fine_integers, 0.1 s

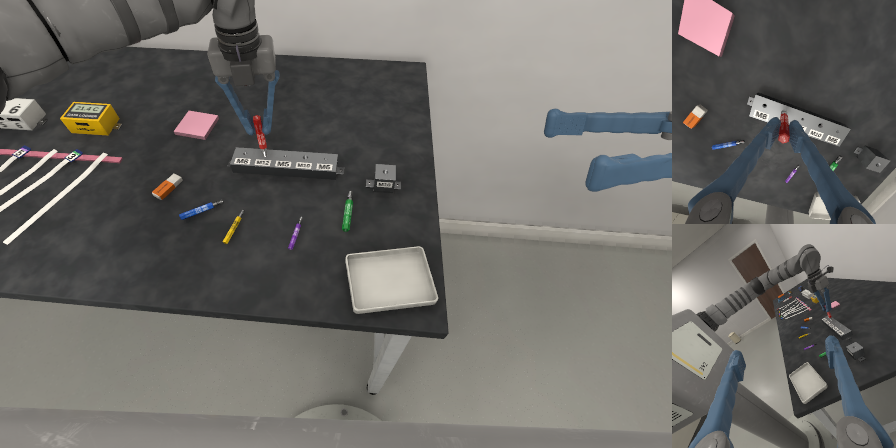R 387 -248 295, 9 98 -19, 92 -15 -35, 124. L 631 170 104, 0 0 -100, 13 -99 0, 12. Camera 91 2 565, 56 2 -83, 3 -100 0
38747,-24781,29482,-15815,-9868,-9256,12400,63088,17022,10449,-31321,-2093,37,1228

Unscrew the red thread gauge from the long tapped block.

38743,-24778,29484,-15815,-9869,-9256,12400,63086,17019,10424,-28613,-12933,48,42
